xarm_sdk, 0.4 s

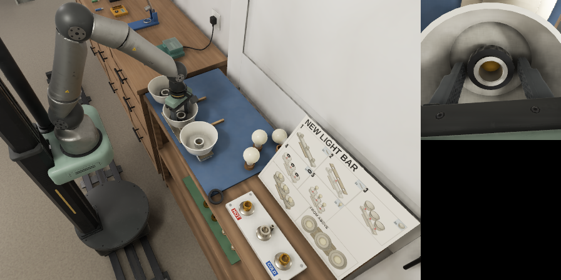R 441 -92 61, 0 0 -100, -92 -40 0, 64. Base. Camera 147 -887 953, 30 55 -78, 88 -47 1
arm.set_servo_cartesian([441.1, -91.5, 60.6, 179.8, -0.1, -66.3])
arm.set_gripper_position(491)
base.move(0.0, 0.0, 0.0)

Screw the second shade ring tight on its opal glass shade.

arm.set_servo_cartesian([441.1, -91.9, 60.6, 179.8, -0.1, -66.8])
arm.set_gripper_position(336)
